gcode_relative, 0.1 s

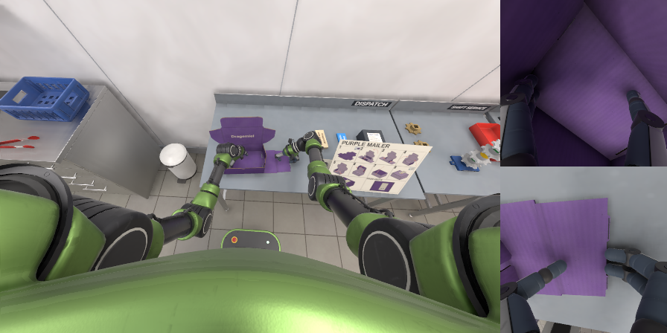R 597 -176 5, -1 15 -99, 9 -98 -15, 49, tips 0 -31 130, 12 35 131, -12 35 131. L 569 111 17, 7 9 -99, 70 -71 -1, 126, tips 0 75 145, 12 -74 147, -12 -74 146. Base. Camera 92 2 916, 44 3 -90, 7 -100 0

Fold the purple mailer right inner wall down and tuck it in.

T1 G91 G1 X0.0 Y0.0 Z2.0 A0.0 B0.0 C0.0 S34.2
T1 M100 (index) 0.0 -1.7 -0.4
T1 M100 (middle) 0.0 -1.6 0.1
T2 G91 G1 X0.0 Y0.0 Z0.0 A0.0 B0.0 C0.0 S117.3
